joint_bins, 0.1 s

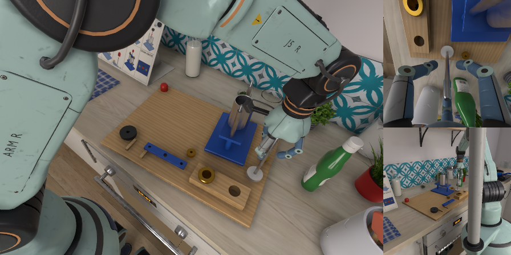R joints 35 27 87 4 62 -19, 443 -304 162, 0 0 -100, 95 -30 0, 42, tips 0 -30 147, 25 14 147, -25 15 147. Torso joints 300. Base. Camera 72 -299 590, 54 36 -77, 60 -80 5

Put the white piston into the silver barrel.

128 130 129 128 125 128 59 128 130 128 127 127 128 129 127 128 128 128 128 128
